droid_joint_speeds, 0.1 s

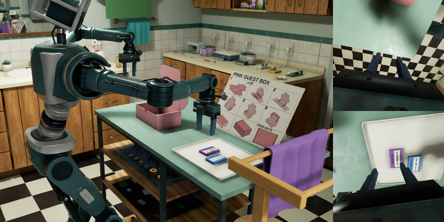R joints 81 68 -84 90 -93 87 14, 469 -416 96, 1 1 -100, 14 -99 -1, 62. L joints 117 49 -116 94 -73 85 -51, 487 276 197, -1 0 -100, -100 2 1, 44. Torso joints 413. Base. Camera -438 -1459 641, 53 78 -32, 83 -56 0

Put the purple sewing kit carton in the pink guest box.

[-0.22, 0.00, -0.05, -0.24, -0.03, -0.28, -0.03, 0.43, 0.00, 0.01, 0.00, 0.00, 0.00, 0.00, -0.01, 0.60, 0.000, 0.000, 0.000, 0.00]
